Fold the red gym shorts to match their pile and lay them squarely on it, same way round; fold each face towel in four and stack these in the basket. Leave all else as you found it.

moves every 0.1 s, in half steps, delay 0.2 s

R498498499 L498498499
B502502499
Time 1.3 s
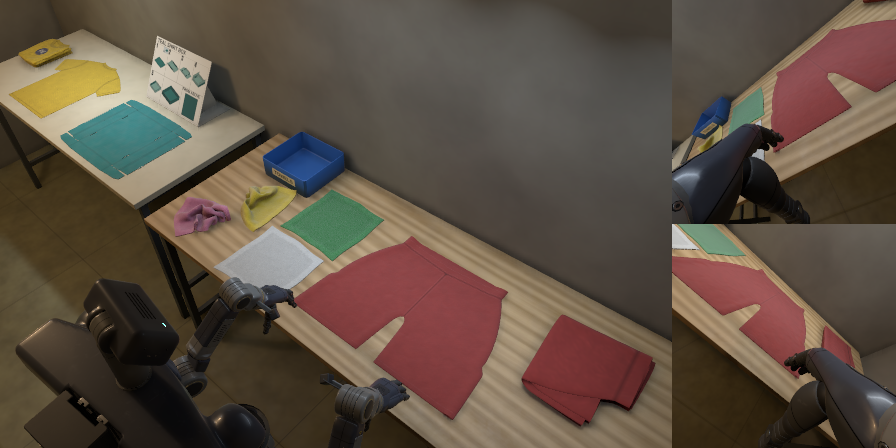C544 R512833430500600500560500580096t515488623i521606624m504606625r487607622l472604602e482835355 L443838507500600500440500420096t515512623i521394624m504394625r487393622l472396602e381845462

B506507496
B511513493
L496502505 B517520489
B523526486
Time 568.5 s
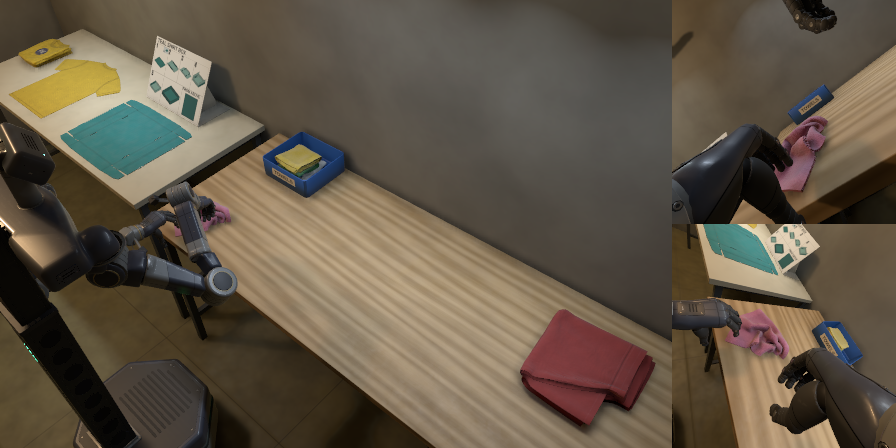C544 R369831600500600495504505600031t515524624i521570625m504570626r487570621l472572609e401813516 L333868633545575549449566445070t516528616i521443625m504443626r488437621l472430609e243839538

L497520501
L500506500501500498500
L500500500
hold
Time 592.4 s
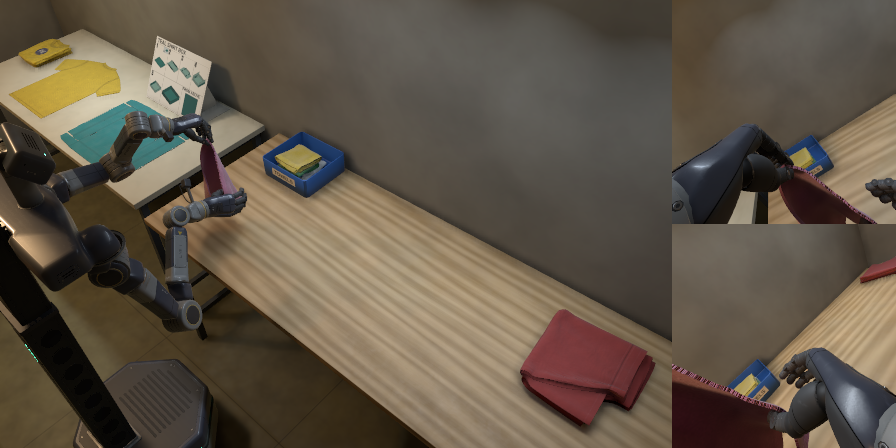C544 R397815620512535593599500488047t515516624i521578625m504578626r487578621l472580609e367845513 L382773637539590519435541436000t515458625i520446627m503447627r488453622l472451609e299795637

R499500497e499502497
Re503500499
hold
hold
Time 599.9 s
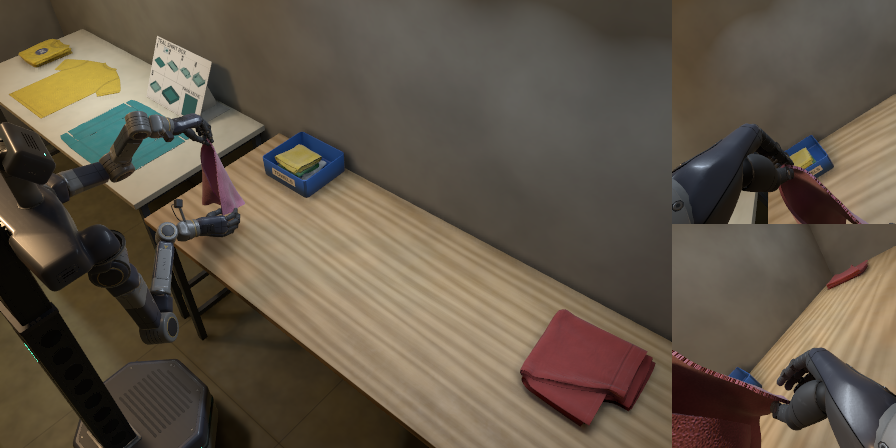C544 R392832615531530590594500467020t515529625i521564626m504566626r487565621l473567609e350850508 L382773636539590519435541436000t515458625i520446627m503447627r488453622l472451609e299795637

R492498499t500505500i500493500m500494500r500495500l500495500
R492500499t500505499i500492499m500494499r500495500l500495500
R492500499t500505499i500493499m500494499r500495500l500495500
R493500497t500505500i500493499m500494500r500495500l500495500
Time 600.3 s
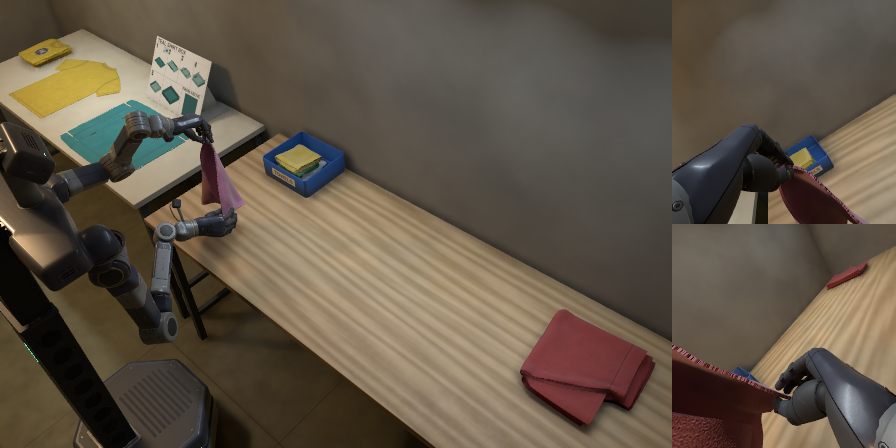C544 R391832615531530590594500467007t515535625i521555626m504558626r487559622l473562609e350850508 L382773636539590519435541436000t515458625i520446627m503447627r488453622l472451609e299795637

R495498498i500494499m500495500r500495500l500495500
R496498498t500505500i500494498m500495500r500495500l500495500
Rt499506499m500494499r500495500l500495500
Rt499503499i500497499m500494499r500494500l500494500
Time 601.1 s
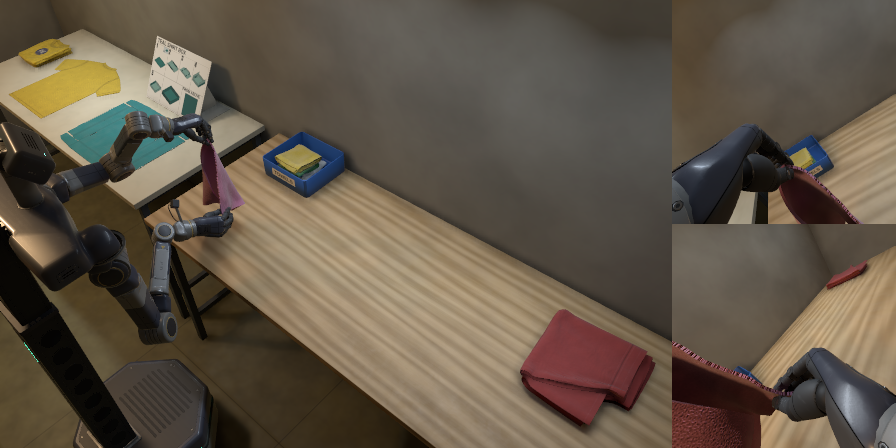C544 R390832615531530590594500467000t515536626i522551626m504550625r487547622l472549609e350850508 L382773636539590519435541436000t515458625i520446627m503447627r488453622l472451609e299795637

hold
Rm501491496
hold
hold
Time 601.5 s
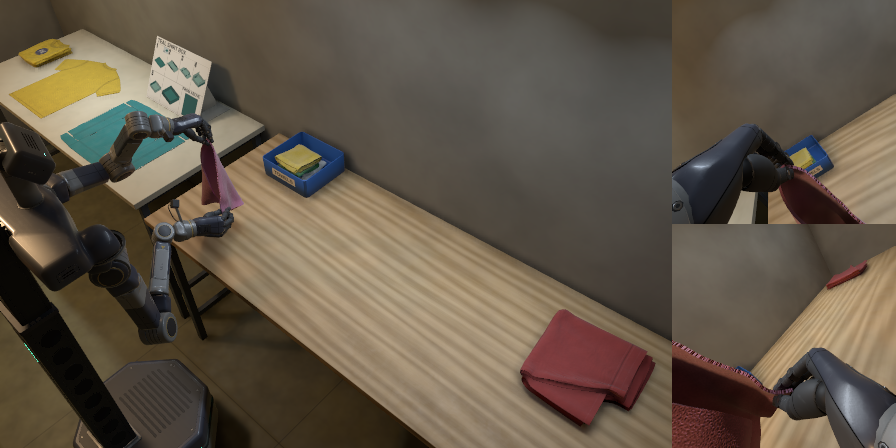C544 R390832615531530590594500467000t515537625i522551626m504550625r487547622l472549609e349850508 L382773636539590519435541436000t515458625i520446627m503447627r488453622l472451609e299795637

Rt504536483
hold
hold
hold
hold
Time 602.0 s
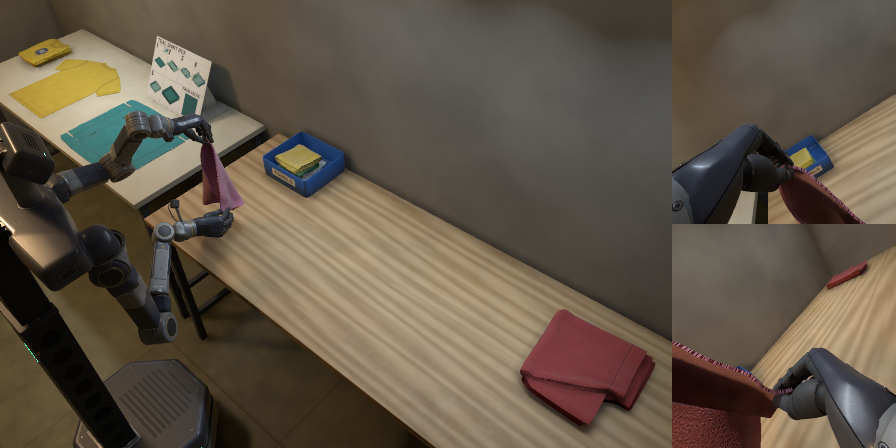C544 R390832615531530590594500467000t515537625i522551626m505550625r487547622l472549609e349850508 L382773636539590519435541436000t515458625i520446627m503447627r488453622l472451609e299795637

hold
hold
hold
hold
R500496496496496498500 L490500502498500499500
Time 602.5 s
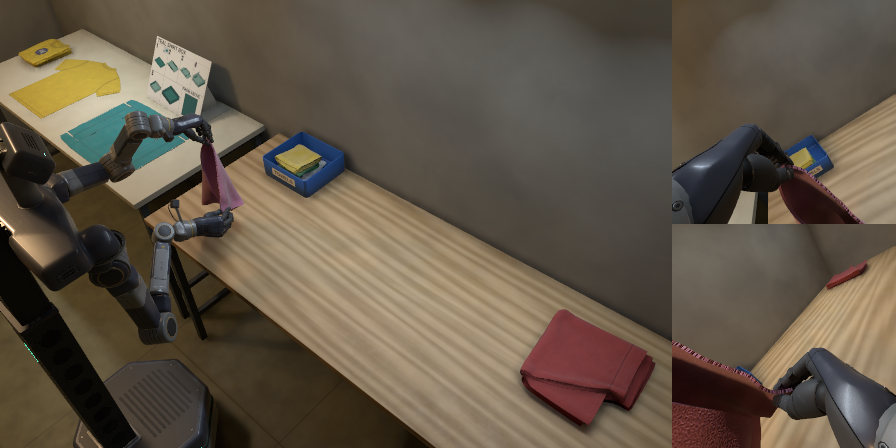C544 R390832615531530590594500467000t515537625i522551626m505550625r487547622l472549609e350850508 L382773636539590519435541436000t515458625i520446627m503447627r488453622l472451609e299795637

R501490492493492497500e499502493 L480500504495502496500
R502486490490488498500 L476500505495502496500
R502484490488488497500 L475502506495502496500
R503482488486486496500 L473504506494504495500
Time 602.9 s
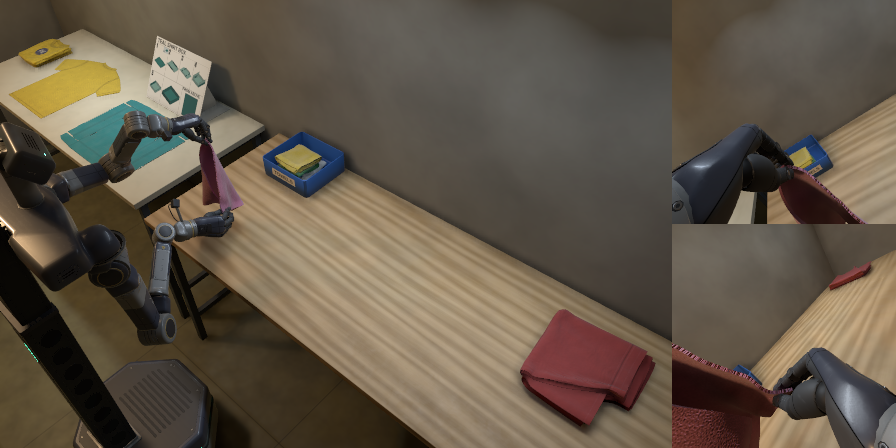C544 R390831614528533590596497471000t515537625i522551626m505550625r487547622l472549609e349851506 L380773637541590517436541436000t515458625i520446627m503447627r488453622l472451609e297797638

R504482486485484495500 L471504507493504492500
R504480486483484494500 L468504508493504492500
R502478486483482494500 L467506505492504494500e468524508
R503476484483480494500 L465508504493504492500
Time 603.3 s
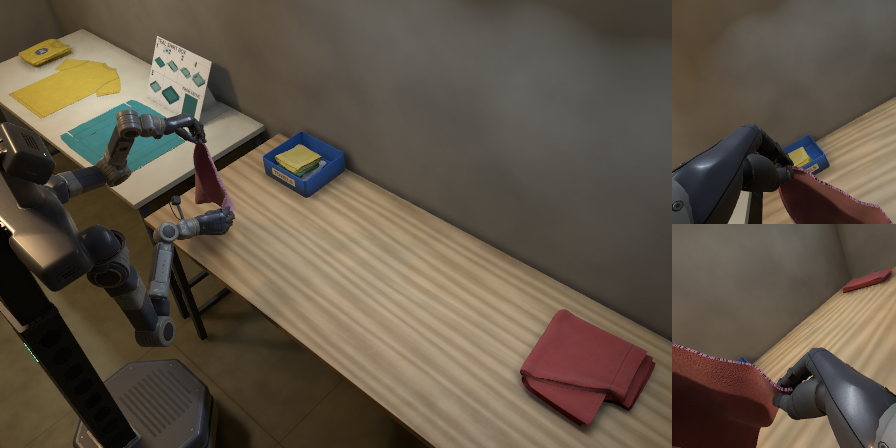C544 R391827612519542589598492483000t515537625i522551626m505550625r487547622l472549609e348851505 L374774639545588511436541435000t515458625i520446627m503447627r488453622l472451609e292803639

R503476484481480494500 L463508503493504492500
R501474483479480493500 L463508503491504491500
R501472483476478494500 L464510502491506491500
R501470483476478494500 L464512502491506491500
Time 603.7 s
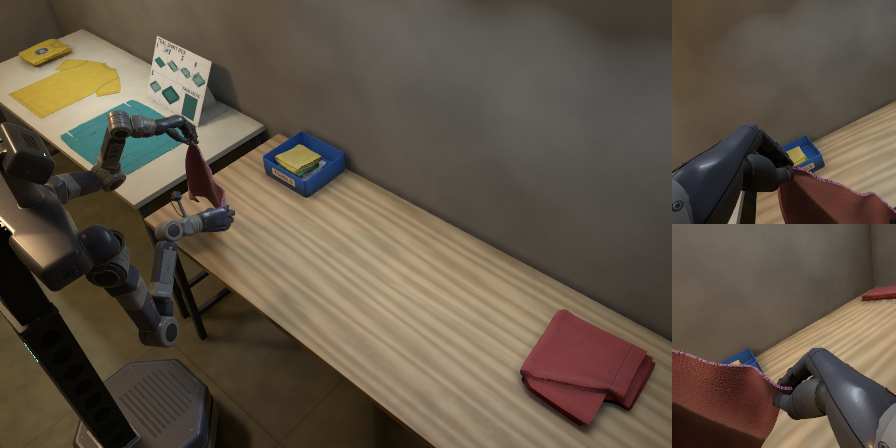C544 R391822608507556583599485501000t516537625i522551626m505550625r487547622l472549609e355849505 L366776640552586503436541435000t515458625i520446627m503447627r488453622l472451609e285809639

R498468484479478493500e578470506 L465512500493504492500
R495470482478478490500 L465514495492502494500
R493468482478480486500 L466514493492502494500
R491468481481480483500 L466516493492504494500
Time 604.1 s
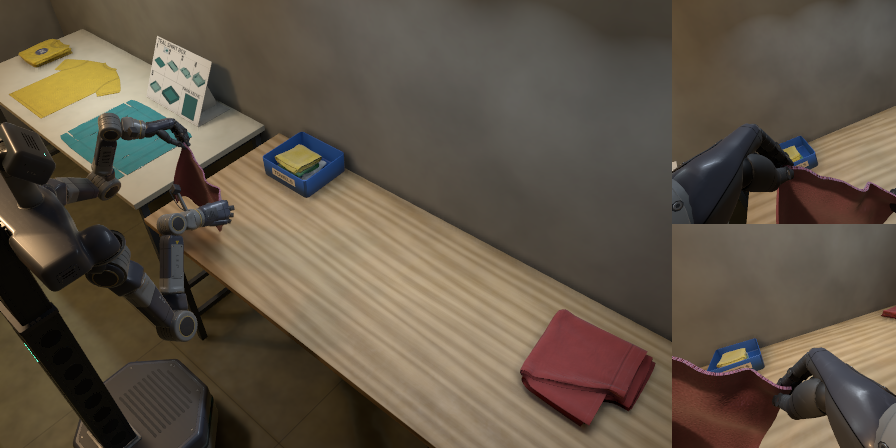C544 R391817605498567574597482519000t516537625i522551626m505550625r487547622l472549609e371843507 L360779640556583497437541434000t515458625i520446627m503447627r488453622l472451609e278817637

R490468483482480481500 L464518493492504494500
R491468481483482479500 L465518491492502494500
R488466482483482479500 L467520490494502495500
R490468483484484482500 L469520491494504495500
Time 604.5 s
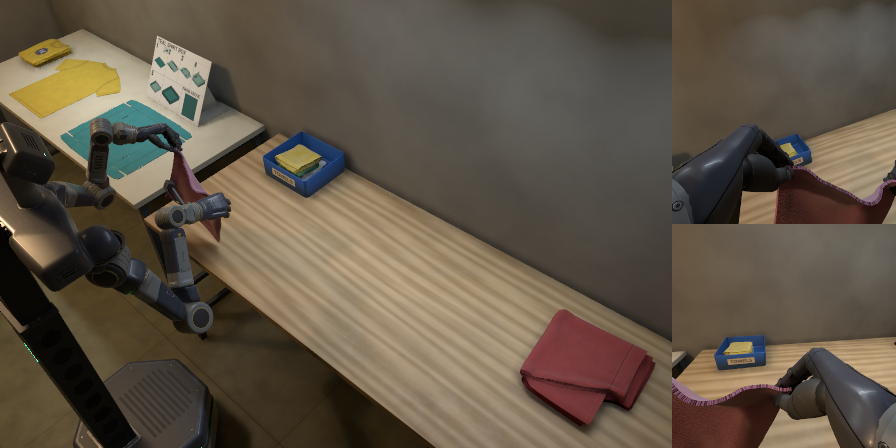C544 R389810600498578562589473536000t516538625i522551626m505550625r487547622l472549609e382836509 L352783638560579490437540433000t515458625i520446627m503447627r488453622l472451609e272825632

R488470482484484482500e547456508 L470520489494504495500
R488470482484484482500e543454506 L470520489494502495500
R488470482485486485500e535458509 L473518488494502495500
R488472484487486485500e530462511 L475518487495502496500
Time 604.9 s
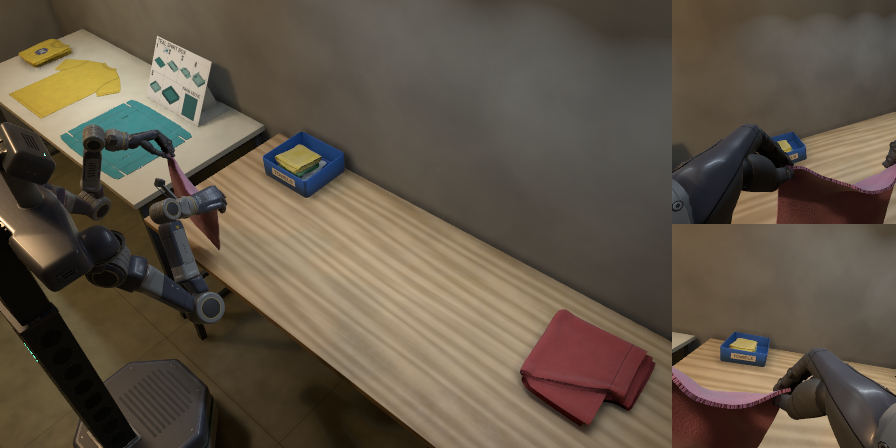C544 R387804596503585552579466551000t516538625i522551626m505550625r487547622l472549609e392826510 L346788636563576485437539433000t515458625i520446627m503447627r488453622l472451609e267833626

R487474485489486486500e528464510 L477518488495502498500
R489476486490488487500 L481516489495502498500
R490478487490490489500 L483516488495502496500
R490482489491492490500 L483514490497502497500
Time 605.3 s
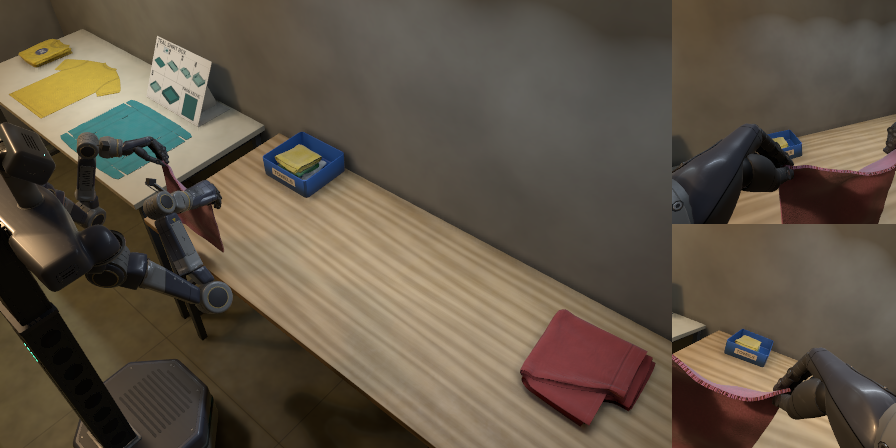C544 R385798592508589544569463562000t516538625i522551626m505550625r487547622l472549609e399818513 L341792633565573481438538432000t515458625i520446627m503447627r488453622l472451609e263838619

R491484491493492492500 L484510491496502498500
R494490493495496496500 L492504494
hold
hold
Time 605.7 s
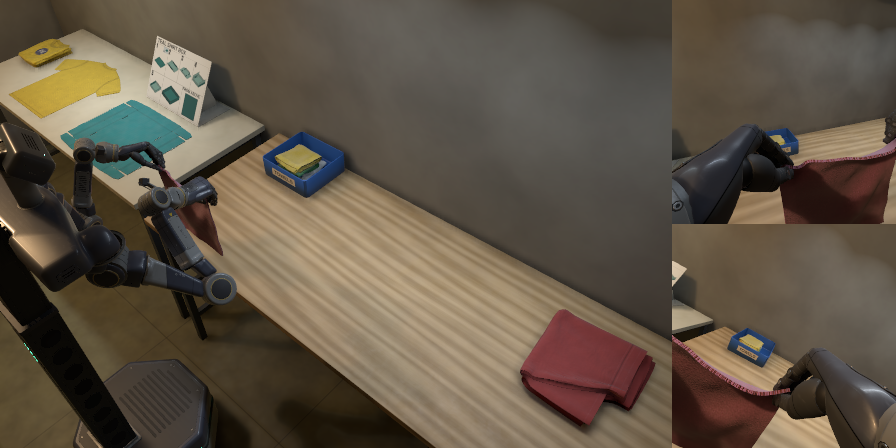C544 R383794590512591539562463569000t516538625i522551626m505549625r487547622l472549609e402813515 L338794631567571478438537431000t515458625i520446627m503447627r488453622l472451609e261841615

hold
hold
hold
hold
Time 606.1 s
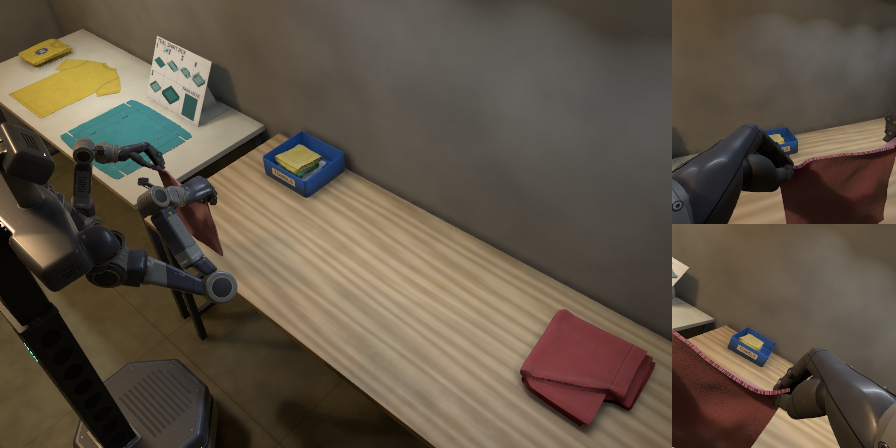C544 R384794590512591539562463569000t516538625i522551626m505549625r487547622l472549609e402813515 L338794631567571478438537431000t515458625i520446627m503447627r488453622l472451609e262841615

hold
hold
hold
hold
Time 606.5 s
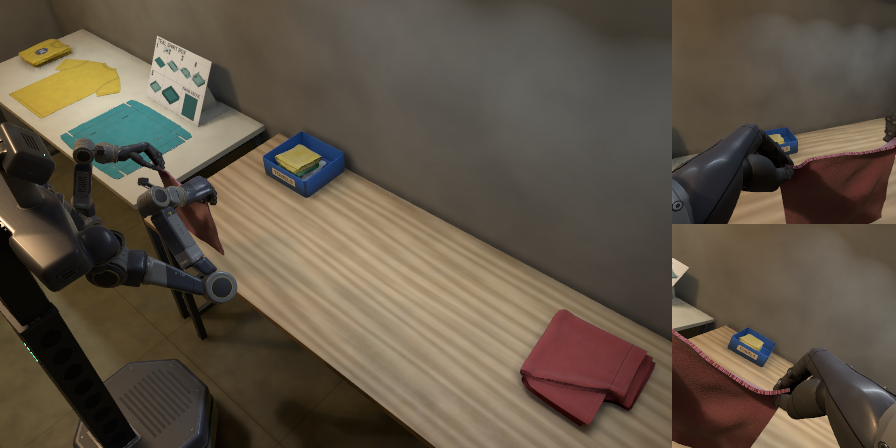C544 R384794590512591539562463569000t516538625i522551626m505549625r487547622l472549609e402813515 L338794631567571478438537431000t515458625i520446627m503447627r488453622l472451609e262841615

hold
hold
hold
hold
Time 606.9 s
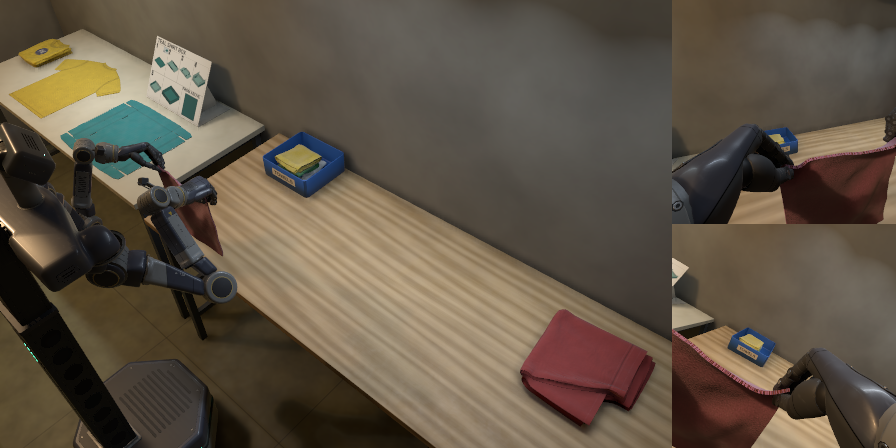C544 R384794590512591539562463569000t516538625i522551626m505549625r487547622l472549609e402813515 L338794631567571478438537431000t515458625i520446627m503447627r488453622l472451609e262841615

hold
hold
hold
hold
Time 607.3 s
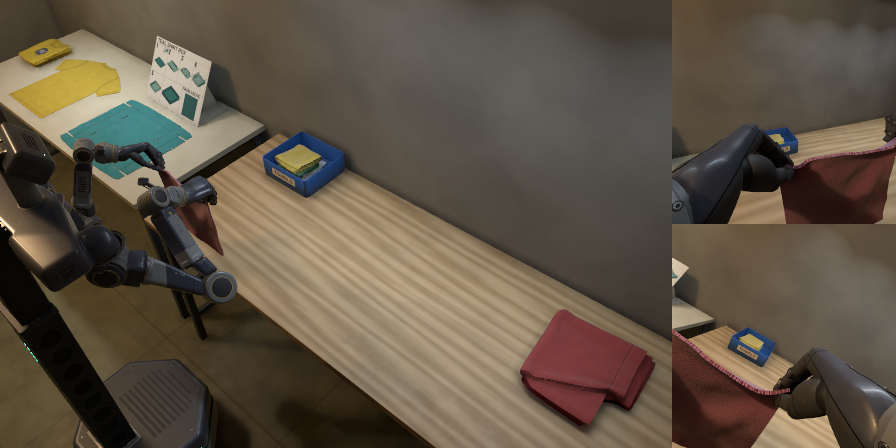C544 R384794590512591539562463569000t516538625i522551626m505549625r487547622l472549609e402813515 L338794631567571478438537431000t515458625i520446627m503447627r488453622l472451609e262841615

hold
hold
hold
hold
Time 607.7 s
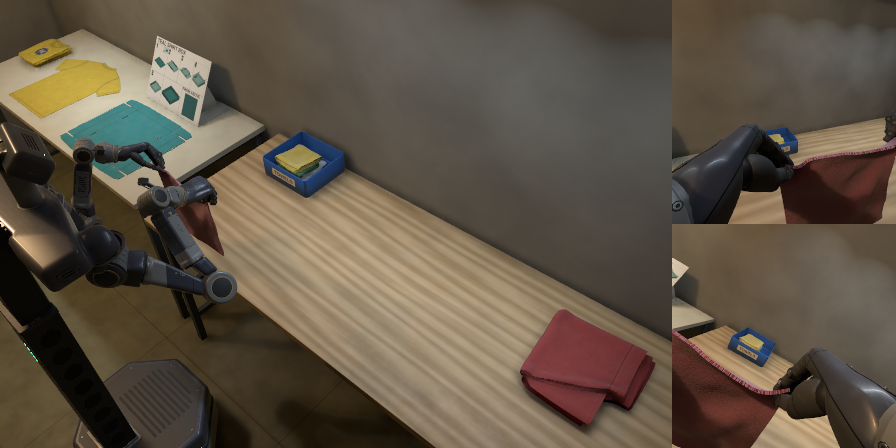C544 R384794590512591539562463569000t516538625i522551626m505549625r487547622l472549609e402813515 L338794631567571478438537431000t515458625i520446627m503447627r488453622l472451609e262841615

hold
hold
hold
hold
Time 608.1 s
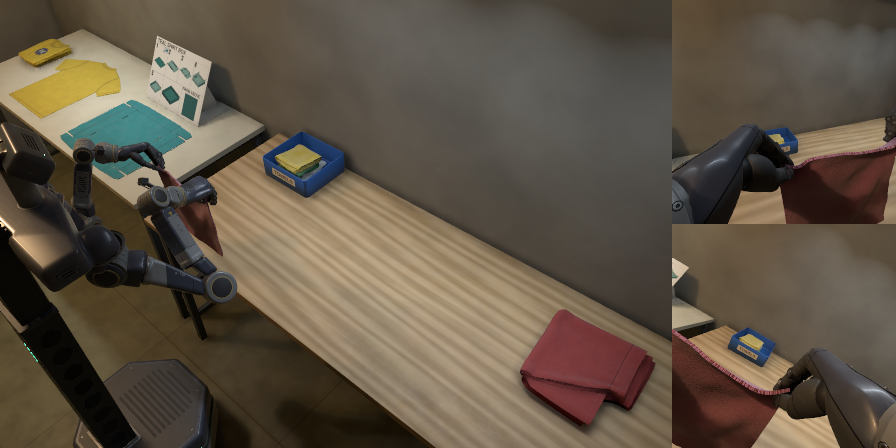C544 R384794590512591539562463569000t516538625i522551626m505549625r487547622l472549609e402813515 L338794631567571478438537431000t515458625i520446627m503447627r488453622l472451609e262841615

hold
hold
hold
B493500500
B478500499
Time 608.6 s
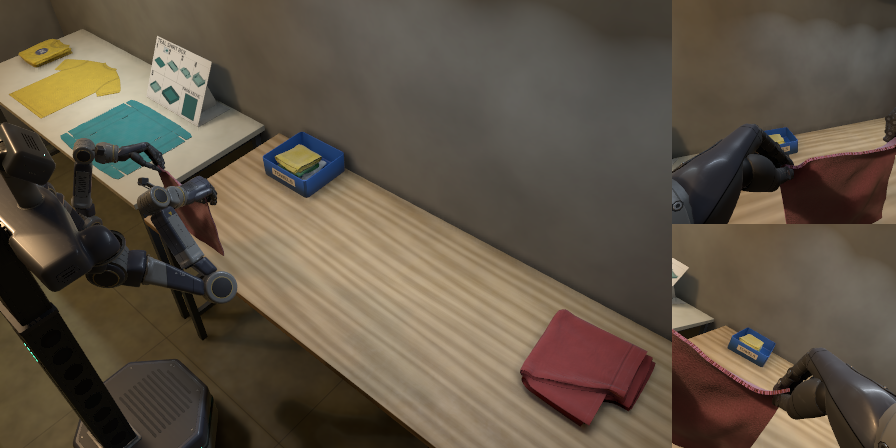C544 R384794590512591539562463569000t516538625i522551626m505549625r487547622l472549609e402813515 L338794631567571478438537431000t515458625i520446627m503447627r488453622l472451609e262841615

B464500498
B459500498
B463500498
R501500503 B476500499
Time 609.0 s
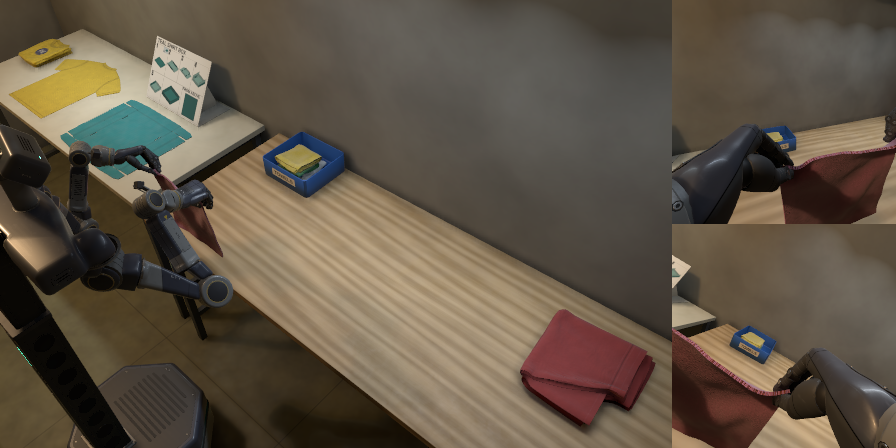C544 R377795582512591539563463568000t516538625i522551626m505549625r487547622l472549609e393813504 L331795623566571478437537432000t515458625i520446627m503447627r488453622l472451609e253841605

hold
hold
hold
hold
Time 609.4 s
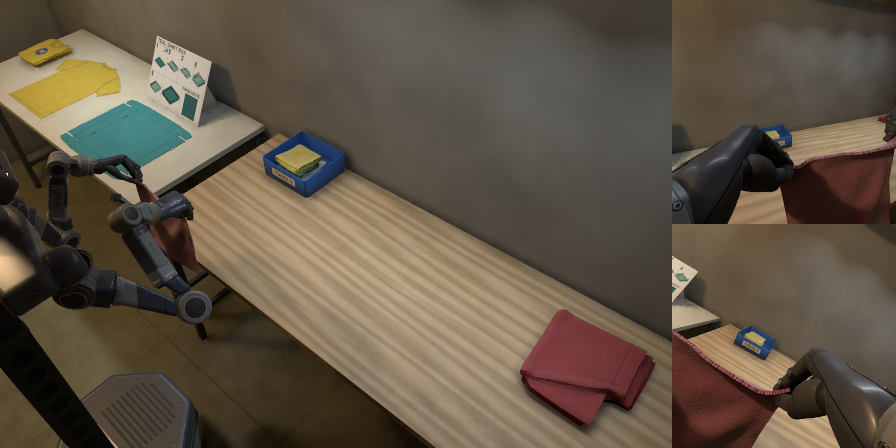C544 R370794574512591539563462568000t516538625i522551626m505550625r487547622l472549609e388813500 L324794615567571478437538432000t515458625i520446627m503447627r488453622l472451609e249841600

hold
hold
hold
hold
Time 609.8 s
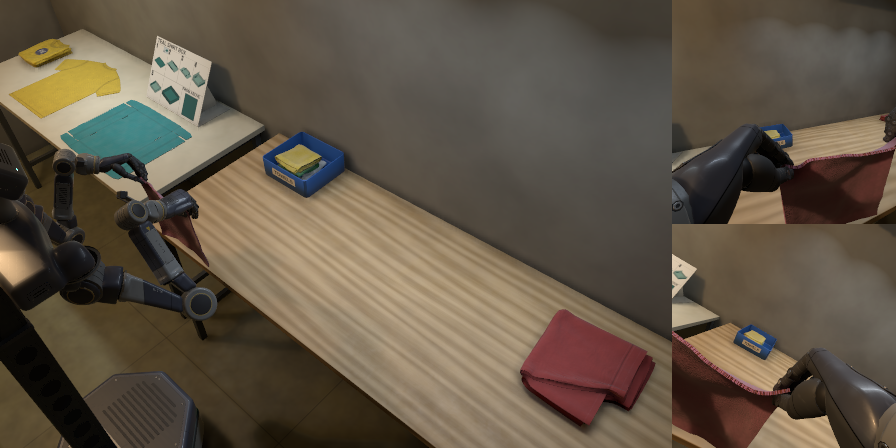C544 R371794575512591539563463568000t516538625i522551626m505549625r487547622l472549609e389813500 L326794617567571478437537432000t515458625i520446627m503447627r488453622l472451609e249841601

hold
hold
hold
hold
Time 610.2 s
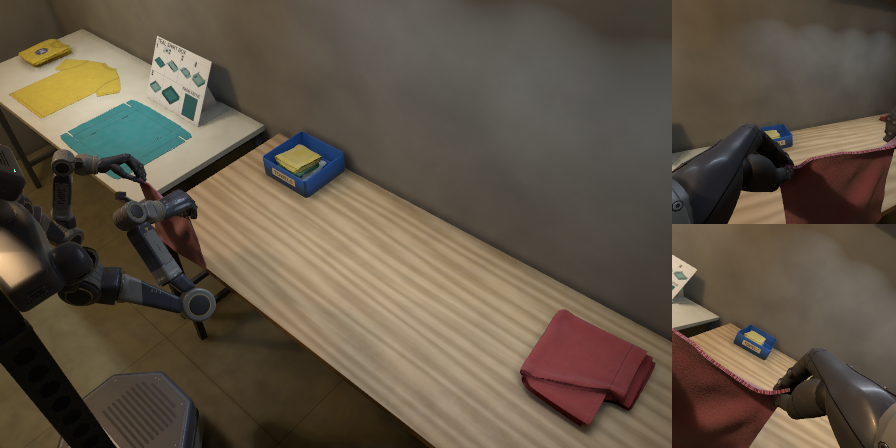C544 R371795575512591539563463568000t516538625i522551626m505550625r487547622l472549609e389813500 L326795617566571477437537432000t515458625i520446627m503447627r488453622l472451609e249841601

hold
hold
hold
hold
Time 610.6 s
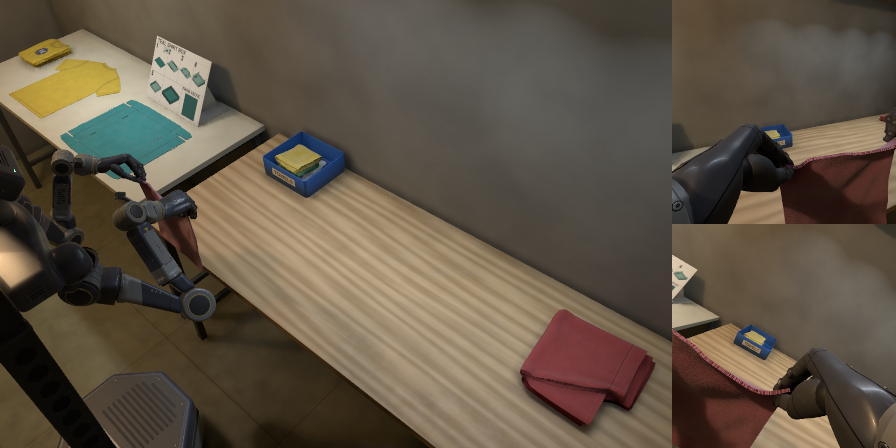C544 R371794575512591539563463568000t516538625i522551626m505550625r487547622l472549609e389813500 L326794617567571478437537432000t515458625i520446627m503447627r488453622l472451609e249841601

hold
hold
hold
hold
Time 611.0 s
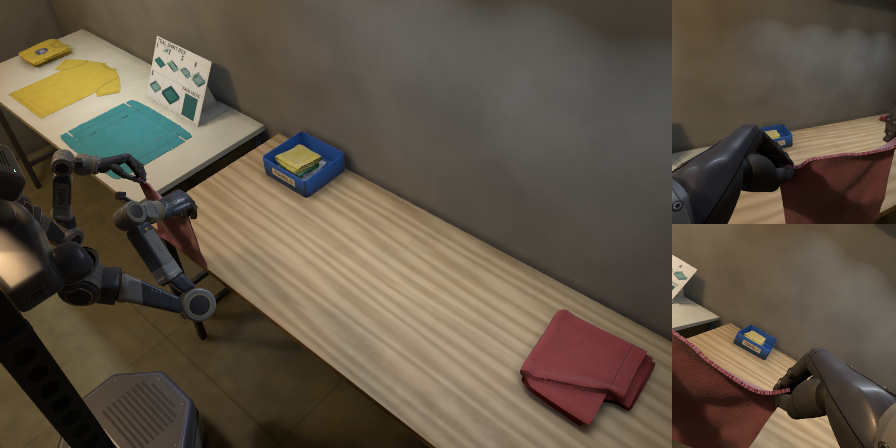C544 R371794575512591539563463568000t516538625i522551626m505550625r487547622l472549609e389813500 L326794617567571478437537432000t515458625i520446627m503447627r488453622l472451609e249841601

hold
hold
hold
hold
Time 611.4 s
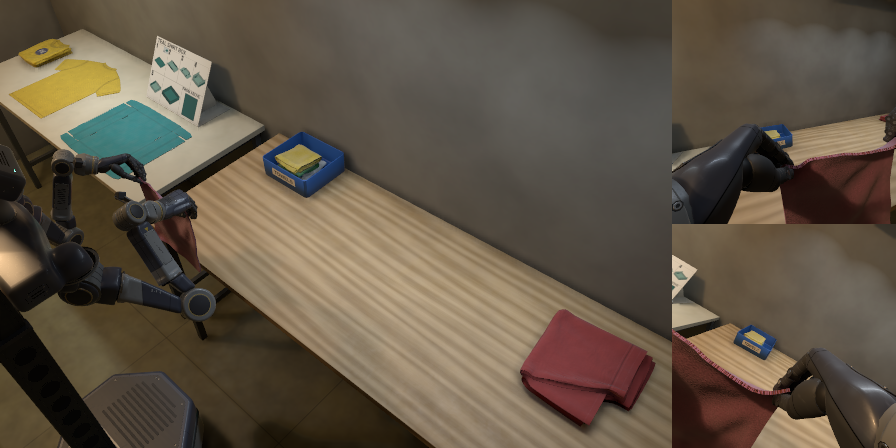C544 R371794575512591539563463568000t516538625i522551626m505550625r487547622l472549609e389813500 L326794617567571478437537432000t515458625i520446627m503447627r488453622l472451609e249841601

hold
hold
hold
hold
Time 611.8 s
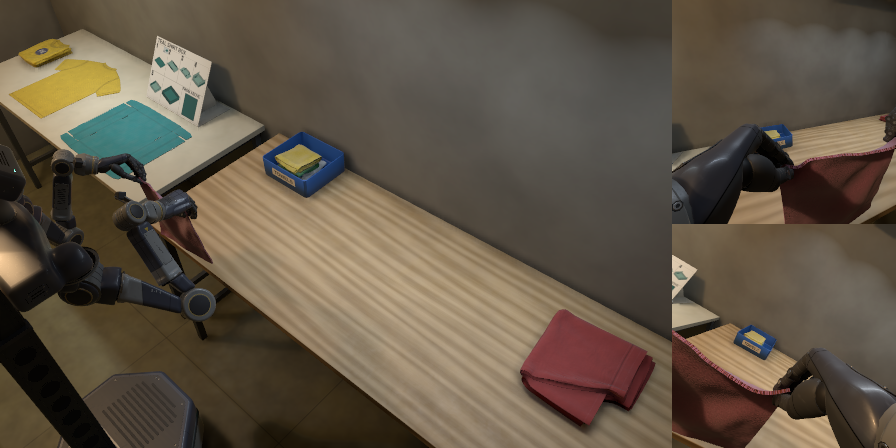C544 R371794575512591539563463568000t516538625i522551626m505550625r487547622l472549609e389813500 L326794617567571478437537432000t515458625i520446627m503447627r488453622l472451609e249841601

hold
hold
hold
hold
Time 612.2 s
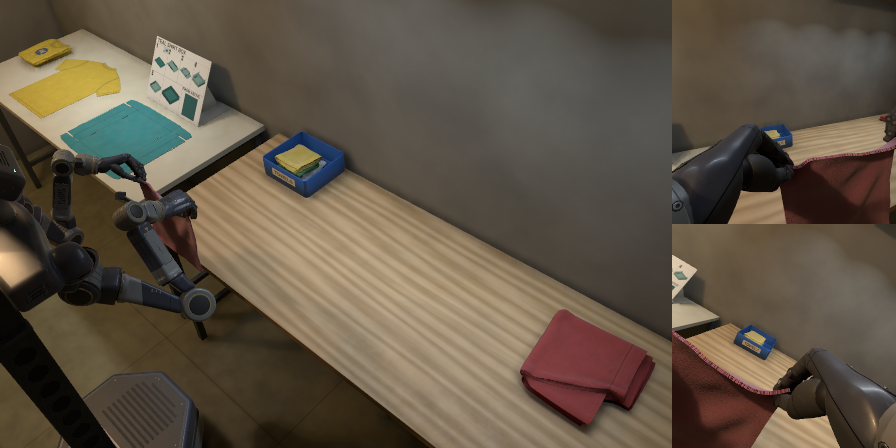C544 R371794575512591539563463568000t516538625i522551626m505550625r487547622l472549609e389813500 L326794617567571478437537432000t515458625i520446627m503447627r488453622l472451609e249841601

R496508498 L496510498
R496520498497500501500 L495520498497500501500
R496526498496500500500 L495524498496500500500
R496528498496500500500 L495528498496500500500
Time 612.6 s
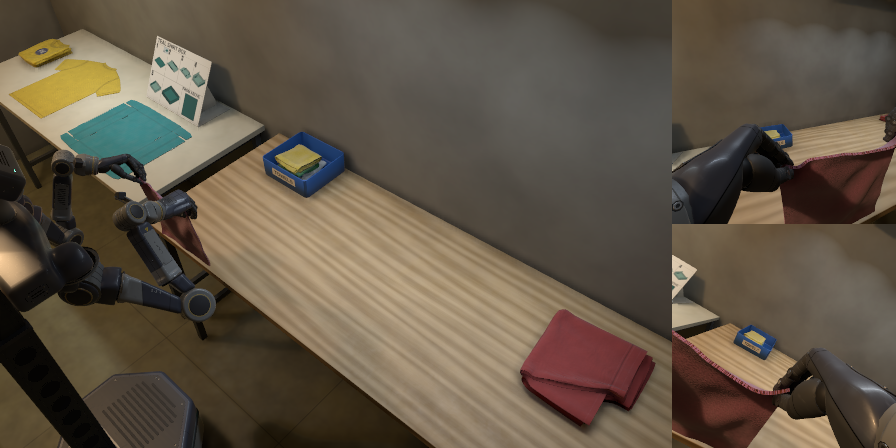C544 R371796575512592539563463568000t516538625i522551626m505550625r487547622l472549609e388815499 L325796617566571477437537432000t515458625i520446627m503447627r488453622l472451609e248843598

R496532498496500500500 L496534498495500502500
R496536498496502500500 L496536498495500502500
R496540498494502499500 L496538498495500502500
R496542500494500499500e485522480 L496542498495500502500
